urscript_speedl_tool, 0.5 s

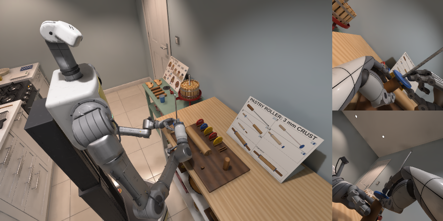R -1 773 788, 1 45 89, -7 -89 45, 13, tips 16 36 134, 26 65 135, 7 65 136, -11 45 64. L -7 825 816, 68 0 -73, -73 2 -68, 35, tips 14 -25 134, 25 -76 135, 7 -76 136, -11 -77 132. Base. Camera 1752, -6 63 78, 99 10 0

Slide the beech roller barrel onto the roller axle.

speedl(in_tool([0.001, -0.031, -0.041, 0.01, 0.00, 0.01]), a=5) # right
rq_move(223) # right
set_thumb([0.000, 0.000, 0.000]) # right
set_index([0.000, 0.000, 0.000]) # right
set_middle([0.000, 0.000, 0.000]) # right
set_ring([0.000, -0.002, 0.010]) # right
speedl(in_tool([0.000, 0.000, 0.000, 0.00, 0.00, 0.00]), a=5) # left
rq_move(170) # left
set_thumb([0.000, 0.000, 0.000]) # left
set_index([0.000, 0.000, 0.000]) # left
set_middle([0.000, 0.000, 0.000]) # left
set_ring([0.000, 0.000, 0.000]) # left
set_base([0.000, 0.000, 0.000])
